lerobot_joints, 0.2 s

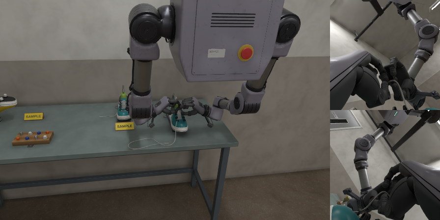R joints 13 0 59 108 -101 -129, 389 16 941, 15 96 -23, -35 27 90, 6, tips 16 31 108, 22 61 110, 5 43 74, -11 40 66, -27 37 59. L joints 14 2 57 114 -97 -113, 406 6 948, 7 -97 -25, 6 25 -97, 0, tips 16 -38 108, 21 -50 110, 5 -45 63, -12 -43 56, -28 -40 51. Torso joints 587. Base. Camera -737 297 1496, 89 -16 -43, -17 -99 3
{"right_j1.pos": 12.7, "right_j2.pos": -0.3, "right_j3.pos": 58.8, "right_j4.pos": 108.3, "right_j5.pos": -101.1, "right_j6.pos": -129.5, "right_grip.pos": 6, "right_thumb_x.pos": 15.6, "right_thumb_y.pos": 31.3, "right_thumb_z.pos": 108.4, "right_index_x.pos": 22.2, "right_index_y.pos": 61.3, "right_index_z.pos": 109.6, "right_middle_x.pos": 5.0, "right_middle_y.pos": 43.2, "right_middle_z.pos": 73.8, "right_ring_x.pos": -11.3, "right_ring_y.pos": 40.1, "right_ring_z.pos": 66.2, "right_little_x.pos": -26.9, "right_little_y.pos": 37.2, "right_little_z.pos": 59.4, "left_j1.pos": 13.6, "left_j2.pos": 2.3, "left_j3.pos": 57.0, "left_j4.pos": 113.8, "left_j5.pos": -97.2, "left_j6.pos": -112.6, "left_grip.pos": 0, "left_thumb_x.pos": 15.5, "left_thumb_y.pos": -38.5, "left_thumb_z.pos": 108.0, "left_index_x.pos": 21.1, "left_index_y.pos": -50.5, "left_index_z.pos": 109.7, "left_middle_x.pos": 5.0, "left_middle_y.pos": -44.6, "left_middle_z.pos": 62.6, "left_ring_x.pos": -11.8, "left_ring_y.pos": -43.1, "left_ring_z.pos": 55.7, "left_little_x.pos": -27.7, "left_little_y.pos": -39.8, "left_little_z.pos": 51.3, "t1.pos": 586.9, "forward.pos": 0.0, "left.pos": 0.0, "turn_left.pos": 0.0}

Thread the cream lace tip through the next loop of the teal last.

{"right_j1.pos": 12.7, "right_j2.pos": -0.3, "right_j3.pos": 58.9, "right_j4.pos": 108.3, "right_j5.pos": -101.1, "right_j6.pos": -129.5, "right_grip.pos": 1, "right_thumb_x.pos": 15.6, "right_thumb_y.pos": 36.8, "right_thumb_z.pos": 108.4, "right_index_x.pos": 22.2, "right_index_y.pos": 57.8, "right_index_z.pos": 109.6, "right_middle_x.pos": 5.0, "right_middle_y.pos": 43.3, "right_middle_z.pos": 73.9, "right_ring_x.pos": -11.5, "right_ring_y.pos": 40.3, "right_ring_z.pos": 65.6, "right_little_x.pos": -27.5, "right_little_y.pos": 37.0, "right_little_z.pos": 59.5, "left_j1.pos": 13.6, "left_j2.pos": 2.3, "left_j3.pos": 57.0, "left_j4.pos": 113.8, "left_j5.pos": -97.2, "left_j6.pos": -112.6, "left_grip.pos": 0, "left_thumb_x.pos": 16.9, "left_thumb_y.pos": -43.5, "left_thumb_z.pos": 105.8, "left_index_x.pos": 20.2, "left_index_y.pos": -46.0, "left_index_z.pos": 106.8, "left_middle_x.pos": 5.0, "left_middle_y.pos": -44.7, "left_middle_z.pos": 62.6, "left_ring_x.pos": -11.6, "left_ring_y.pos": -43.2, "left_ring_z.pos": 55.7, "left_little_x.pos": -27.5, "left_little_y.pos": -39.9, "left_little_z.pos": 51.2, "t1.pos": 586.9, "forward.pos": 0.0, "left.pos": 0.0, "turn_left.pos": 0.0}
